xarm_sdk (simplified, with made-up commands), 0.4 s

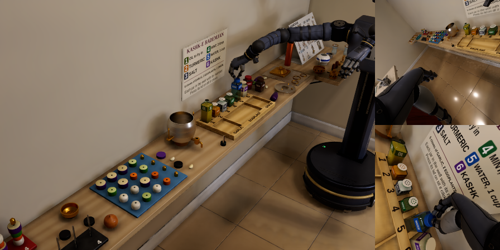R 601 -586 182, -15 -10 -98, 58 -81 0, 6, tips 15 36 124, 24 56 125, 6 58 125, -10 40 66, -22 39 60. L 546 15 367, 0 0 -100, -93 37 0, 96, tips 15 12 123, 21 -106 124, 4 -106 125, -13 -107 122, -28 -104 102. Base. Camera 2464 505 1192, -67 -52 -53, -62 79 1
right.set_servo_cartesian([600.7, -586.2, 181.5, -180.0, 10.4, 35.5])
right.set_gripper_position(53)
right.move_thumb(15.3, 36.0, 124.1)
right.move_index(23.6, 56.2, 124.6)
right.move_middle(6.0, 57.7, 125.2)
right.move_ring(-9.9, 40.2, 66.3)
right.move_little(-21.6, 39.1, 59.9)
left.set_servo_cartesian([546.0, 15.0, 366.5, 179.8, 0.1, -111.6])
left.set_gripper_position(850)
left.move_thumb(15.0, 12.0, 123.1)
left.move_index(21.1, -105.7, 124.2)
left.move_middle(4.0, -106.2, 125.3)
left.move_ring(-12.6, -106.9, 121.5)
left.move_little(-28.2, -104.4, 102.2)
base.move(0.0, 0.0, 0.0)

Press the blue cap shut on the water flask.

right.set_servo_cartesian([595.9, -585.7, 190.3, -179.9, 11.0, 35.1])
right.set_gripper_position(87)
right.move_thumb(14.5, 33.3, 124.3)
right.move_index(24.0, 61.9, 126.2)
right.move_middle(6.0, 60.3, 125.2)
right.move_ring(-9.8, 40.1, 65.9)
right.move_little(-21.4, 39.2, 60.0)
left.set_servo_cartesian([545.5, 15.2, 367.0, 179.8, 0.1, -111.5])
